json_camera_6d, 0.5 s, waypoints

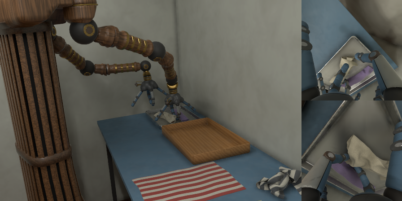R 177 114 2175, 13 93 34, -32 -28 90, 29, tips 0 -25 179, 146 0 158, 0 24 178, -146 0 157. L 9 17 2314, 17 95 28, -25 -23 94, 34, tips 0 27 179, 146 0 157, 0 -27 179, -146 0 158. Base. Camera 725, -8 -96 -26
{"right": {"position": [0.177, 0.114, 2.175], "rotation": [-0.938, 0.223, -0.264, -0.322, -0.282, 0.904], "gripper": 0.029, "thumb": [0.000, -0.025, 0.179], "index": [0.146, 0.000, 0.158], "middle": [0.000, 0.024, 0.178], "ring": [-0.146, 0.000, 0.157]}, "left": {"position": [0.009, 0.017, 2.314], "rotation": [-0.954, 0.228, -0.196, -0.249, -0.233, 0.940], "gripper": 0.034, "thumb": [0.000, 0.027, 0.179], "index": [0.146, 0.000, 0.157], "middle": [0.000, -0.027, 0.179], "ring": [-0.146, 0.000, 0.158]}, "base": [0.000, 0.000, 0.000]}

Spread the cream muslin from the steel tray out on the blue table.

{"right": {"position": [0.177, 0.115, 2.175], "rotation": [-0.938, 0.226, -0.263, -0.322, -0.282, 0.904], "gripper": 0.016, "thumb": [0.000, -0.016, 0.179], "index": [0.146, 0.000, 0.157], "middle": [0.000, 0.018, 0.178], "ring": [-0.146, 0.000, 0.157]}, "left": {"position": [0.009, 0.017, 2.315], "rotation": [-0.954, 0.228, -0.196, -0.249, -0.233, 0.940], "gripper": 0.034, "thumb": [0.000, 0.027, 0.179], "index": [0.146, 0.000, 0.158], "middle": [0.000, -0.027, 0.179], "ring": [-0.146, 0.000, 0.157]}, "base": [0.000, 0.000, 0.000]}
